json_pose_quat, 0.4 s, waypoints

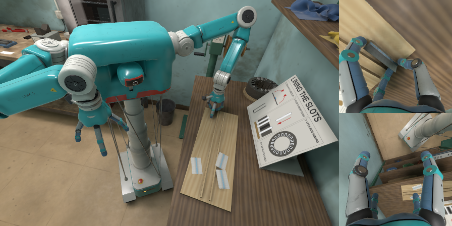R 401 -124 1185, 0 0 -100, 0 100 0, 126, tips 0 -73 123, 72 0 123, 0 72 123, -72 0 123. L 169 462 929, 0 3 -100, -65 -76 -3, 18, tips 0 16 123, 77 0 117, 0 -16 124, -99 0 106. Base. Camera 767 -35 1605, -66 24 -71, 31 95 3
{"right": {"position": [0.401, -0.124, 1.185], "rotation": [0.001, 0.000, -1.000, 0.001], "gripper": 0.126, "thumb": [0.000, -0.073, 0.123], "index": [0.072, 0.000, 0.123], "middle": [0.000, 0.072, 0.123], "ring": [-0.072, 0.000, 0.123]}, "left": {"position": [0.169, 0.462, 0.929], "rotation": [0.016, -0.937, 0.348, 0.005], "gripper": 0.018, "thumb": [0.000, 0.016, 0.123], "index": [0.077, 0.000, 0.117], "middle": [0.000, -0.016, 0.124], "ring": [-0.099, 0.000, 0.106]}, "base": [0.000, 0.000, 0.000]}

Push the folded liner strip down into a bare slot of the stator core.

{"right": {"rotation": [0.001, 0.000, -1.000, 0.000]}, "left": {"position": [0.169, 0.463, 0.928], "rotation": [0.003, -0.938, 0.348, -0.013], "gripper": 0.017, "thumb": [0.000, 0.015, 0.123], "index": [0.086, 0.000, 0.113], "middle": [0.000, -0.015, 0.123], "ring": [-0.098, 0.000, 0.106]}, "base": [0.000, 0.000, 0.001]}
